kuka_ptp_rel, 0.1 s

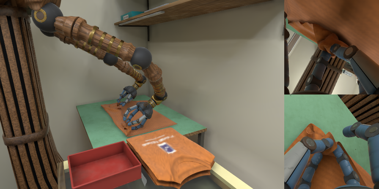R joints 29 68 -125 66 119 -95 -57, 459 -203 882, -85 0 -53, -1 100 3, 3, tips 0 -8 178, 45 0 179, 0 14 180, -45 0 179. L joints -26 62 108 49 -102 -103 143, 557 253 871, -76 1 -64, 63 -17 -75, 0, tips 0 8 181, 124 0 174, 2 -11 183, -115 0 177. Torso joints 521. Base. Camera 88 -1196 1377, 41 87 -28, 90 -43 -3

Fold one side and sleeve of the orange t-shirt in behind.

R: GRIP(11.6)
L: GRIP(0.6)
